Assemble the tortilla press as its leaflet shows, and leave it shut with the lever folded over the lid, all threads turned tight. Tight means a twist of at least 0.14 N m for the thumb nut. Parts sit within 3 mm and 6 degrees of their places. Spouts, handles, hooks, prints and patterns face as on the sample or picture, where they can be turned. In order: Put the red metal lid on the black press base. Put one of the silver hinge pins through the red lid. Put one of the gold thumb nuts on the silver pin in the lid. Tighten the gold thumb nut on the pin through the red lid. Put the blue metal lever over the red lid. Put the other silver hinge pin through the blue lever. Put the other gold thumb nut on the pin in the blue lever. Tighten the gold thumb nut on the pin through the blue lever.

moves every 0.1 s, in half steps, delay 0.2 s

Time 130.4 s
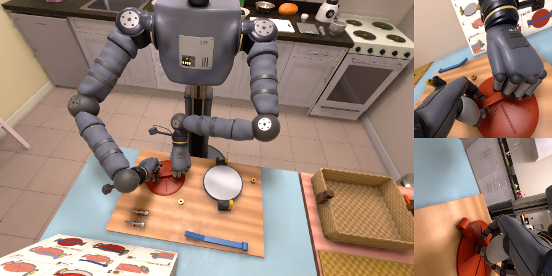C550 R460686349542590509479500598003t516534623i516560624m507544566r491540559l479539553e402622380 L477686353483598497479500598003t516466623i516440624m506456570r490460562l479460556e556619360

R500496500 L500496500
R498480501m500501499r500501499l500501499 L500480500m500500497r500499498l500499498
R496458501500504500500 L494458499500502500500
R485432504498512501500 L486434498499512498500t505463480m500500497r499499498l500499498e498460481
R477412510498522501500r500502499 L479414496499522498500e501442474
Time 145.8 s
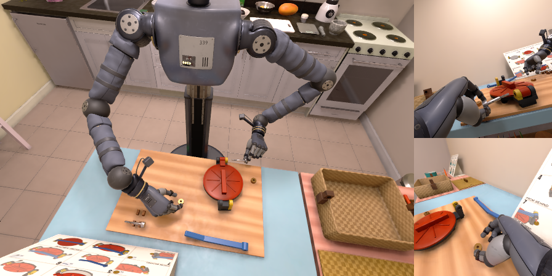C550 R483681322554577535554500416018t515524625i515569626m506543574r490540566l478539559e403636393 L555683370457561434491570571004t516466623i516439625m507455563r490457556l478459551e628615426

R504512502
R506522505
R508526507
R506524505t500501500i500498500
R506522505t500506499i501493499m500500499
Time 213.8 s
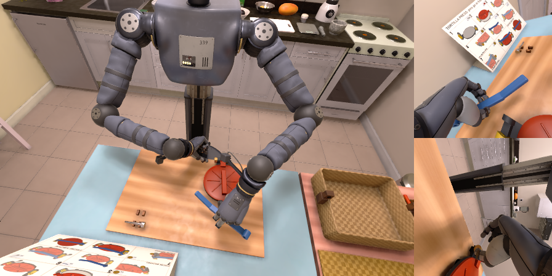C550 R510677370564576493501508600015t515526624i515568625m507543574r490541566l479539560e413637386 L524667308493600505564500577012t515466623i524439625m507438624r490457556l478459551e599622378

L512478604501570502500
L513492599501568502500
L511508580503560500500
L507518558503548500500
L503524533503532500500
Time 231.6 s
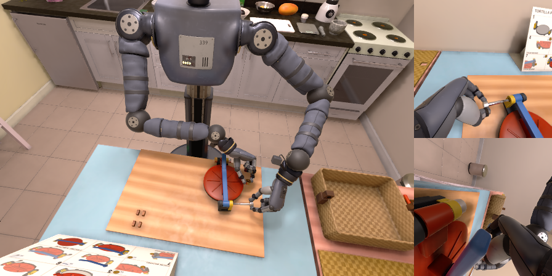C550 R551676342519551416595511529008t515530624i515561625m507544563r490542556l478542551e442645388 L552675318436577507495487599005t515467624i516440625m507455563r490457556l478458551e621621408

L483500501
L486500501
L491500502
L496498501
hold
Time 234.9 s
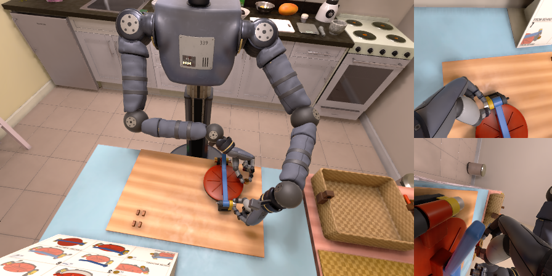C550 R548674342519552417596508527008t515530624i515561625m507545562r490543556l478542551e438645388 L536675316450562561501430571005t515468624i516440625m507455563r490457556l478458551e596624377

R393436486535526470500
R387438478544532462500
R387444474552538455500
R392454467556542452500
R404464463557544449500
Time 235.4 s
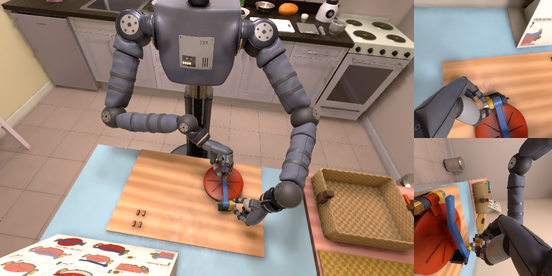C550 R523659339519570431598478505008t516530624i515561625m507545562r490543556l478542551e415643393 L536675316450562561501430571005t515468624i516440625m507455563r490457556l478458551e596624377

R418478459558544448500 Lt505461480
R431490460559544449500
R447504460559544449500
R460518460559544449500
R481532462558544451500
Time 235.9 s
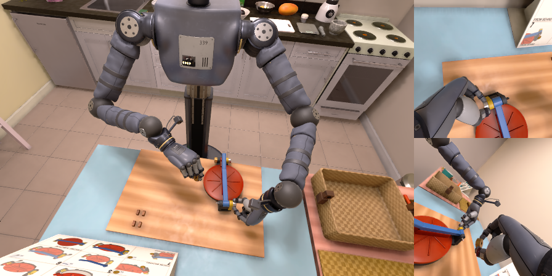C550 R499651330537586466569450448008t515530624i515561625m507545562r490543556l478542551e402643404 L536675316450562561501430571005t515468624i516440625m507455563r490457556l478458551e596624377

R503544465553542454500
R531560471548536458500
R550570477542532463500
R562568483532526473500e587530514
R564560491521518481500e563516500
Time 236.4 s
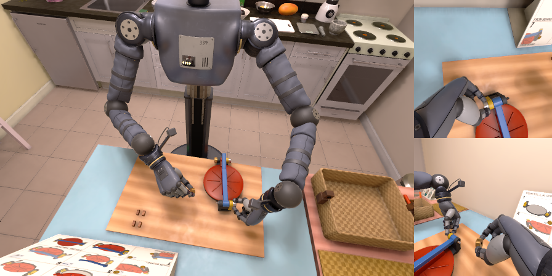C550 R497661321566574490520469407008t515530624i515561625m507545562r490543556l478542551e414653411 L536675316450562561500430571005t515467624i516440625m507455563r490457556l478458551e596624377

R550544497511510489500e540508497
R532526498506506495500e530504500
R516512501503504498500
R507506502
hold
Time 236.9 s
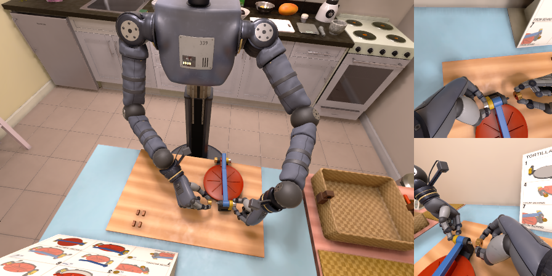C550 R512675318577563492501486401008t515530624i515561625m507545562r490543556l478542551e430657412 L536675316450562561500430571005t515468624i516440625m507455563r490457556l478458551e596624377

Rt500512497
hold
hold
hold
hold
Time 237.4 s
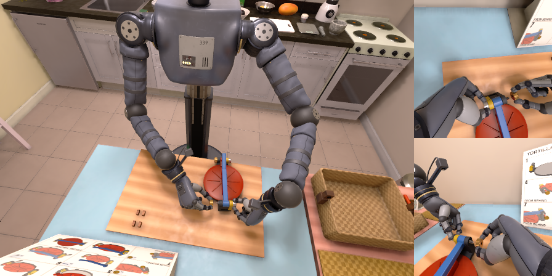C550 R513676318577563492501487401008t515530624i515561625m507545562r490543556l478542551e431658413 L536675316450562561500430571005t515468624i516440625m507455563r490457556l478458551e596624377

hold
R498496504
hold
hold
hold
R506500501501500494500
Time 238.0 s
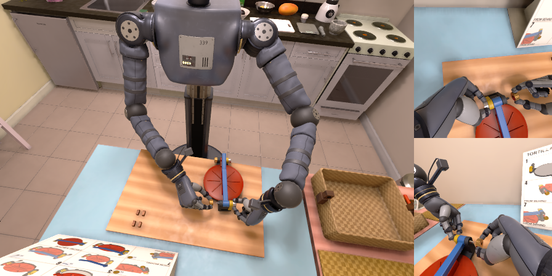C550 R513675318577563492501487401008t514530624i515561625m507545562r490543556l478542551e431658413 L536675316450562561500430571005t515467624i516440625m507455563r490457556l478458551e596624377

R510500503501500492500
R511498501500500493500
R511498501
R511498501
R511498501
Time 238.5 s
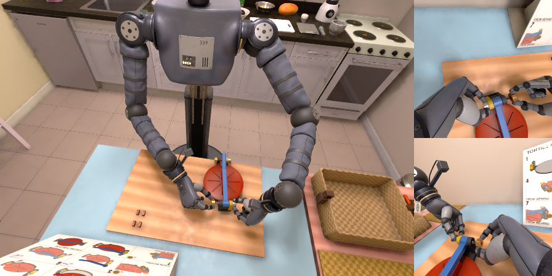C550 R515675318580560492500487401008t514530624i515561625m507545562r490543556l478542551e431658413 L536675316450562561500430571005t515468624i516440625m507455563r490457556l478458551e596624377

R510500503
R508498501t503512496
R506498501
hold
hold
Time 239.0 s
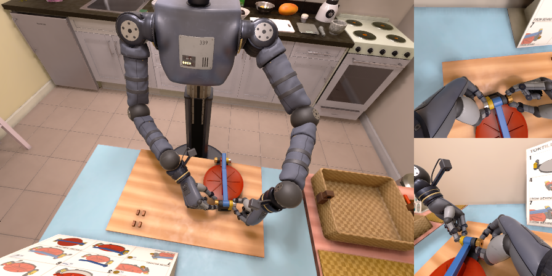C550 R518675318580560492500487401009t515530624i515561625m507545562r490543556l478542551e434658413 L536675316450562561501430571005t515467624i516440625m507455563r490457556l478458551e596624377

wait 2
R502496499524500499500t502518494i503484494e486486465 L499500508480502500500t504466484i508535480
R502498496550500499500t502520494i503483494e474470429 L499498511454502500500t503470488i506532484
R501500494566498500500t503520494i503482494e476458413 L500496513443500501500t503473490i506528486
R500502493573498500500i503482493e490452412 L500496513437500500500t502475491i505526488
R500502490576500500500 L500496513433500501500t502476491i505524489
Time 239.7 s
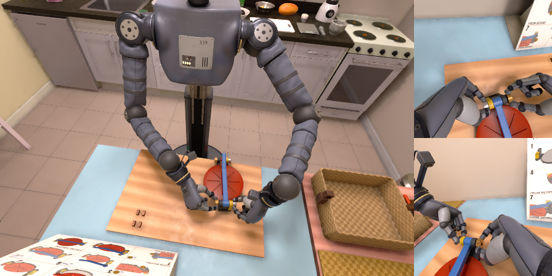C550 R518675318580560503500505400008t514530624i516561625m507545562r490543556l478542551e431655406 L536676317451571550501442582005t515468624i516440625m507455563r490457556l478458551e602625382

R500504490576500500500 L500498513431502502500t501477492i504523490
R500504493576498500500 L500500513431502502500t501478492i504522490
R501504494573498500500 L497500512433500501500i504522491
R501504494567500499500 L495500514438500502500t500479493
R500504497557500499500t503515496i502487496e542436440 L493500513446502501500t499484495i495516493
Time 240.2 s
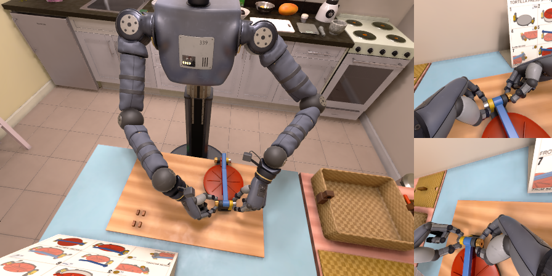C550 R518676317581543541500569427008t515530624i516561625m507545562r490543556l478542551e436643385 L537675317450587500501500600006t516469625i520441625m507455563r490457555l478458551e614628403

R500500500534498499500t502505499i501495499 L491502512466502501500t499494499i494506498
R499498498508498501500t500499500i500501500e501476482 L493502508488502501500t501500500i497498500
R502498499472496504500t500497500i500501499 L496502498517502499500t501502500i501498500
R501494502442494507500t500496500i500502499e438536530 L497502492543502500500t501503500i501497500
R499494506426492509500t500497500 L500502490557500499500t501504500i502498500
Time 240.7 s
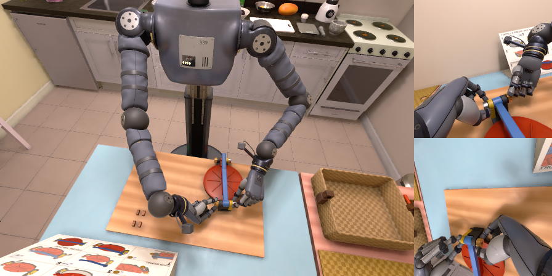C550 R518676317581522555501592461009t515530624i515563626m507545562r490543556l478542551e444630373 L537675318450580468501537593007t516470625i521440625m507455563r490457555l478458551e611637418

R499494508410492511500i500501500 L501502489569500498500i501497500m500501502r500501502l500501501
R503492510401494513500i500501500m500499503r500499502l500499501 L503500488574500498500i500498500
R505492514401494513500i500502500m500498507r500498506l501498505e458550570 L503498490574500498500t499500499i497499500m500501504r500500503l500501503
R505492514404496513500t501502500i500500501m499498511r500498510l501497508e478556580 L501502492573500500500t498495499i493498500m500501510r500502509l501502508
R505496514410500514500t501505500i500498501l501498507 L500502490568502500500t498493500i493500500
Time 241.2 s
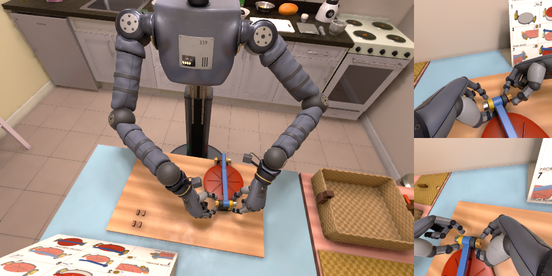C550 R518676317573562528498543410014t514526624i515565625m507545563r490542556l478542551e427641385 L537676317450586514501484599014t517474625i523436625m507456564r490458557l478459551e613624396

R505498514416504512500e525562605 L498504491563502500500t499495500i495502500
R502500509436504509500t500501500i500498499e535550592 L499502496547500499500t500501500i499504500
R499504506468502504500t501507499i501492498m500501499r500500499l500500499 L499502498524500499500t501497499i500501499
R502502496508502501500t501513496i502486495m500500497r500500497l501500497e493490480 L501500502489500499500t501490498i501508498m500500499r500499499l500500499
R501502489550502499500t501515495i502485495 L502498506449500499500i501507498m500500497r500499498l500500498
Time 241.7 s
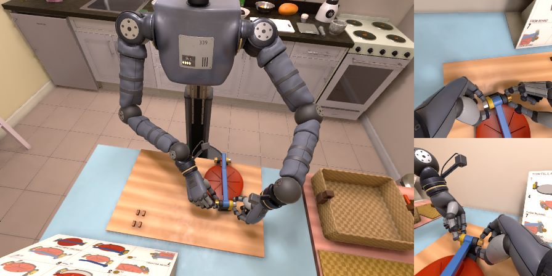C550 R519675319564572473499466406009t515530624i515565625m506543574r490540566l479539560e428656408 L537676317450563560501432573008t515470625i515436626m507457574r490460566l479461559e599621377

R497502487576500500500t501516495i502484495m500500497r500500497l501501497e479436390 L503496510424500500500i501506499r500500497
R499504488586500500500t502518494i502485495m500500497r500500497l501500497e490428389 L503496513417500501500t500489497i500506498m500500497r500500497l500499498
R497508487587500501500m500500497e514432403 L503500513416498502500t500489497i501508498m500500497r500500497l501499498
R497508487584498501500t502518494i503483494m500500497r500500497l500500498 L501500512418500502500t500488496i501509497m500500497l501499498
R497508490578498500500t501518494m500500497l500500498 L499502511421500502500t500487496i502510497m500500497r500499498l500500498
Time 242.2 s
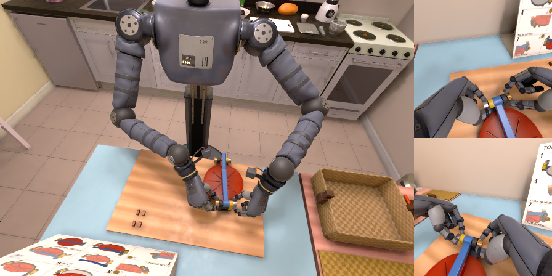C550 R519675318565576505498508400006t515532624i516561625m506543570r490540562l479539556e425645391 L537675317451583526501471596006t516468624i516438625m507457571r490460563l479461557e611622391

R498510491576500500500t500516495i502485495 L499502511427500503500r500500498l500500498
R500506497553500500500t500507498i501493498m501500500 L500502510448500502500t500494499i500504499m499500500r500500499l500500499
R500504500523498500500t500499500i500501500m500500502r500500501l500500501 L501502504476500501500t501500500i500499500m500500502r500500501l500500501
R500500503486498501500t500498500i500502500 L499500496513500500500t501502500i500498500
R500498507451500502500t500497500i500502500 L497500490547500499500t500503500i500497500
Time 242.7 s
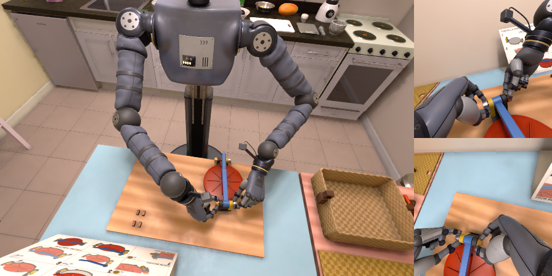C550 R519675317565556551499569427006t517532624i516562625m506543566r490540559l479539553e437632375 L537675318449581471501534594005t516467624i516438625m507457567r491459560l479460554e614634415

R499498508431502502500 L502500486567500499500e516428402
R500496510424500500500e438538550 L503500488574498498500t500501500i499499500e492450410
R501494512422500500500e446538554 L501500489577500499500e468482419
R501496514422500500500t498499500i499498500m500500506r500500506l500500506 L499500488577502499500t499499500i499503500m499500505r500501505l500501504e450496418
R504496515419498499500e495568595 L497502490578502500500i500504500
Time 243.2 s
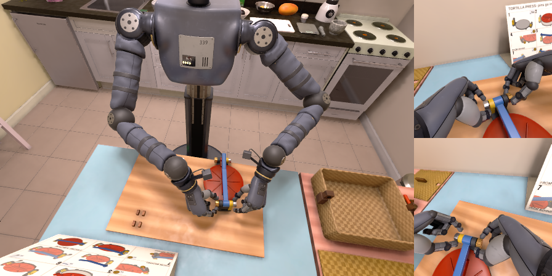C550 R518676317564573524498533406011t517528624i516564625m506543568r490540560l479539554e427639383 L537676317450586505500494600011t516472625i516435625m507456569r491459561l478460555e615623398

R504498512418498498500t498500500i499502500l500500504e526582626 L497504490580500499500t499497500i500501500
R501498512436500499500t499506499i500497499r500500501e532562604 L498502494562500498500t501492498i501505498m500499500r499500500l501500500
Rt501514497i502489497m500500497r500500498l501500497e517528552 L499500498530500500500t502484495i502512496m500500497r500500497l501499498
R502494499510500497500t502520494i503482494r500500497e487484473 L501502504487500500500t502479493i503518493r500500497
R504496492549500498500m500500497r500500497e459436398 L503498508447500500500t502481494m500500497r500500497l501500497
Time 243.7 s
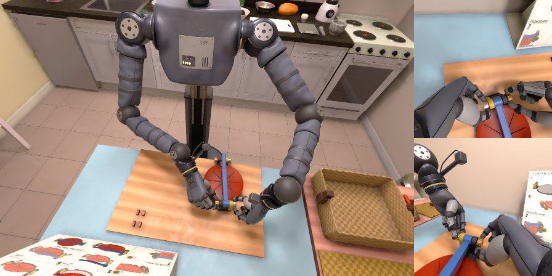C550 R518676319564572473499466406011t515528624i515564625m506543574r490540566l478539560e426655407 L537676316451563559501432573008t515470625i515437625m506456574r490460566l479461559e599621377

R501498489573500500500i502483494m500500497r500500497l501501497e467414374 L503496510424500500500i503517494m500500497r500500497l500500498
R499502488584500501500m500500497r500500497e489414387 L501496512417500501500m500500497r500500497l500500498
R499504488584500501500t503518494m500500497r500500497l500500498e513426409 L500498513417500501500m500500497r500500497l500500498
R499504488581498501500m500500497r500500497l500500498 L500498513418500502500
R497504490578498500500 L497500512422500504500m500500497r500499497l500499498e511550600
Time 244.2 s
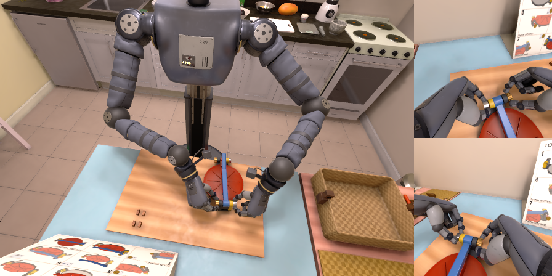C550 R519675318565576506498510400007t515531624i516562624m506544569r490540561l479540555e422640386 L537676317451583526501471596005t516468624i516440624m506456569r490460561l479460555e612622391

R498506491574500498500t501517495i502486495m500500498l500500498 L497502512427500503500t501483494i502515495r500500498l500500498
R499504496552500498500t501508498i501494498m500500499l501500500 L500502510448500502500t501492498i501507498m500500499r500500499l500500499
R500500500523498500500t500499500i500501500m500500501r500500501l500500501 L501502504476500501500t500501500i500499500m500500502r500501502l500501501
R500498503486500501500t500498500i500501500 L498500497513500500500t500502500i500499499r500500502
R499496506450500501500t500497500i500501500 L498500491548500501500t500503500i500498500
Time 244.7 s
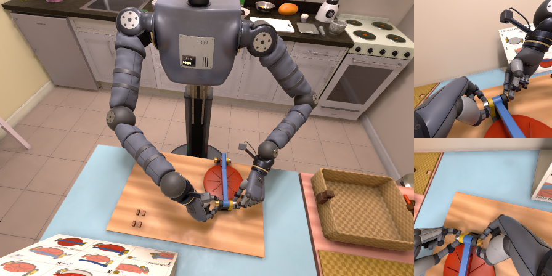C550 R519676317565556551499569427007t515531624i515562624m506544565r490540558l479540553e434628372 L537675318450581471502535594005t515468624i516438625m506456565r491460558l479460552e614634415

R499496508431500502500m500500501 L500500487567498499500
R499496508426500502500e438528537 L503500488573498497500i500499500e494448406
R500496510424500500500 L501500489577500499500i500501500e466484420
R503496513423500498500t500503501i500499501m500500507r499500507l500499506 L500502490578502500500i499502501m500500507r499500506l501500506
R505498514423500498500t500504501i500498501e496578594 L498502491578502500500i499502501
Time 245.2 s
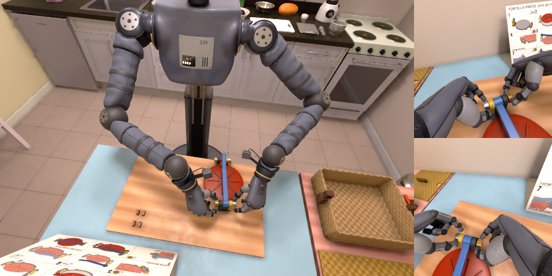C550 R518676317564573524498532405011t515528624i516564625m507543567r491540559l479540554e423633379 L537676317450587505500495600011t515472624i516436625m506456567r491460560l478461554e616623398

R504500512423500498500t500501500i500501500r500501505e530600628 L498504491580500499500t499497500i499500500m500500505
R499504508439500499500t501507498i501493498r500501501l500501501e543584621 L496502495562500498500t500489498i501507497m499500500r500499500l500499500
R495506504468502502500t501514496i502486496m500500497r500500497l501501498 L497500500530502500500t501482495i502514495m500500497r500500497l500500497
R498502497506502501500t502519494i503481494r500500497e495492486 L501500502492500499500t502479493i503519493
R501500492546502500500t501519494i503481494m500500497r500500497l501501497e467444412 L502498506453500498500m500500497r500500497l501500497
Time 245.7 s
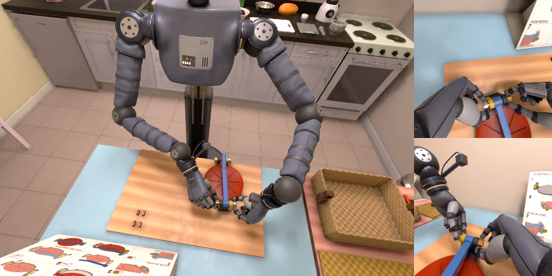C550 R519675319564572474499466406008t515531624i516564625m507543574r490540566l478539560e424652403 L537676317450564559501432573007t515470624i515438625m506456574r490460565l479461559e599621377

R499502488570500499500t501518494i502483494m500500497r500500497 L503496510430500501500t502481494m500500497r500500497
R497504487581500501500t501516495i501486495m500500497l500500498e488414393 L503496510421500502500m500500497l501499498
R496506488584500501500t501513496i501489496m500500497r500500497l500500498e509420407 L501496512420500501500m500500497r500499497l500500498
R497508490582500502500t500511497i501491497m500500497l500500498e531436428 L501498512420500501500t501482494i503516494m500500497l500500498
R497510490578500500500t500509497i501493498m500500497r500501497l500501498 L500500513424500503500
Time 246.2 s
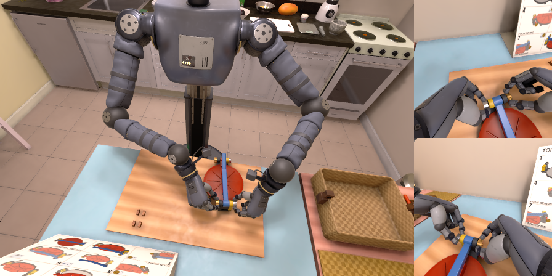C550 R519675318565576503498505400006t515532624i516561625m507544569r490540561l479540556e421640386 L537676317451582529501468595005t515468624i516439625m506456569r490460561l479460555e611622390

R497510492576498500500i501494498m500500497r500501497l500501498 L499500511427500503500t501484495i502515495m500500497r500499498l500499498e492568604
R498508497563498500500t500505499i501497499m500500499r500500499l500500499 L500502510440500503500t501491497i501508497m500500499r500500499l500500499e474574598
R498504501536498500500t500501500i500499500m500500502r500499501l500499501 L502502506466498501500t500499500i500501500m500500501r500500501l500500501e479546559
R500500503498500501500t500499500i499501500m500500502 L500500500502498499500t500501500i500499500
R498498507460500500500t500498500i499502500 L498500491540500500500t500503500i500498500r500500501
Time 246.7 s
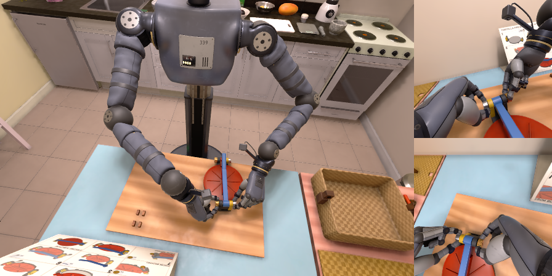C550 R519676317565557550499567426007t516531624i516562625m507544564r490541558l478541553e433627372 L537675318449581472502534594006t515468624i515439625m506456565r490459558l478460552e614634415

R497498510436500502500t500496500i500503500r500500501 L500500487564500498500i500498500e523424402
R499496511426500502500i500503500e434524536 L503500488574498498500e503438405
R501496512424500500500i500501500e446530541 L501500489577500499500e475472418
R504496515423498498500t499503500m499500506r500500505l501499505 L501502489577502499500t500498500i499501500m500501507r500501504l501501504e455494421
R505496514423498498500t499505500i500496500m499500508r500500506l501499506e488572580 L498502491577502499500t500496499i500502499r500501507l501501506
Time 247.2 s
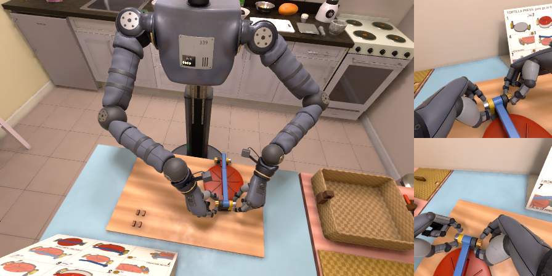C550 R518676317564572527498536407013t516527624i515565625m507544566r490540560l478540554e423631377 L537676317450587502501498600011t515472624i516436625m506456567r490459559l478460554e616623400

R505498514423500498500t499505500e516598613 L498504491577500499500t501490498i501509498m500500504r500500504l500500503
R501500512432502500500i500499500e540600631 L498504491568500500500t501484495i502515495m500500498r500499499l500499499
R498504507457502500500t500508498i501494498m500500499r500501499l500500499e537564595 L499502496541500501500t502481494i503517494r500500497
Rt501515495i502486495m500500497r500500497l500500497e522528546 L499500498516500498500m500500497r500500497l501500498
Rt501516494i502484494l501500497 Lt503482494m500500497r500500497l501499498
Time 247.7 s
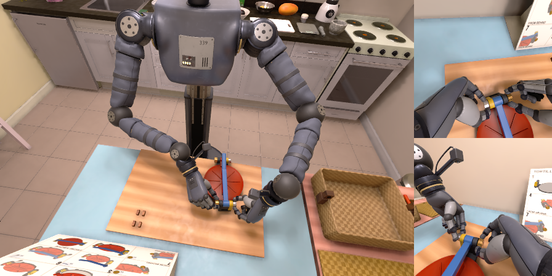C550 R519675319564573475499469405008t515531625i515564625m506543574r490540566l479539560e422651400 L537676317450565557501434576006t515469624i516439624m507457572r490460564l479460558e600622378

Rt501517494m500500497r500500497l501501497 L499500498500500500500m500500497l500500498
R498504497500500500500i503485495m500500497r500500497 Li502517494m500500497r500500497l500500498
Rm500500497r500500497l500500498 Lm500500497l500500498
Rm500500497r500500497l500500498
Lm500500497r500499498l500499498
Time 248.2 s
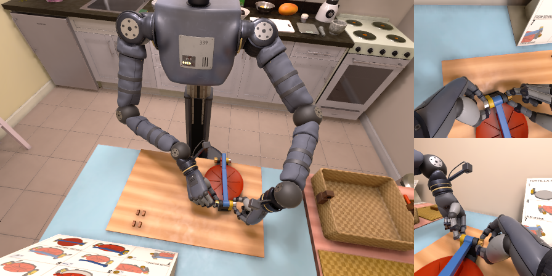C550 R519675319564571470499462408005t516533624i516562624m506544570r490540561l479540556e425654406 L537676317451561562501429571005t515468624i516439625m507457567r490460559l479460554e598621376

R499502496507502500500m500500497r500501497l500501498 L500498500493500500500
R501500492536500500500e471452426 L500496503464500500500
R500502487563500500500m500500497l500501498e461412376 L500494507437500500500m500498499r499499499l500499499
R497504487578500500500m500501498r499501499 L500494510424500500500
R497506487582500502500 L500496510421500502500
